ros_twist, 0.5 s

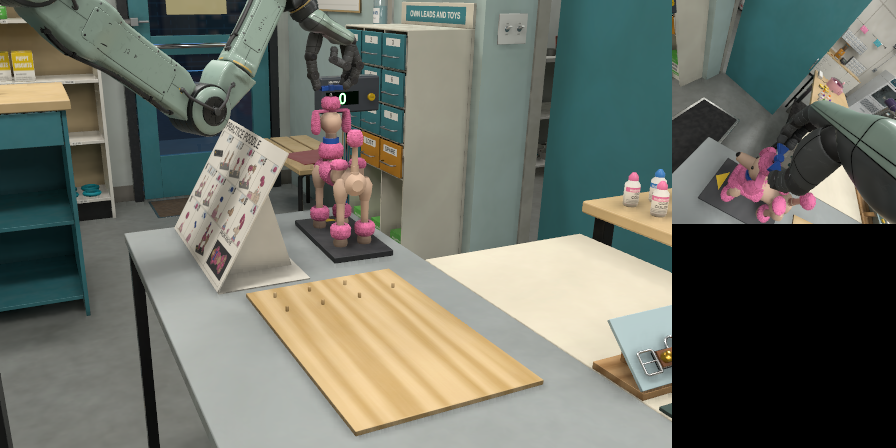R 674 309 1140, 0 1 -100, 100 6 0, 48, tips 19 22 149, 31 88 150, 8 89 150, -14 51 68. Camera 206 -1209 1327, 29 90 -32, 95 -30 0

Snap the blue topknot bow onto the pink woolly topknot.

twist: {linear: {x: -0.001, y: 0.001, z: -0.008}, angular: {x: 0.04, y: -0.01, z: 0.00}}
gripper: {position: 0.033}
thumb: {thumb_x: 0.000, thumb_y: 0.000, thumb_z: 0.000}
index: {index_x: 0.000, index_y: 0.000, index_z: 0.000}
middle: {middle_x: 0.000, middle_y: 0.000, middle_z: 0.000}
ring: {ring_x: 0.000, ring_y: 0.000, ring_z: 0.000}
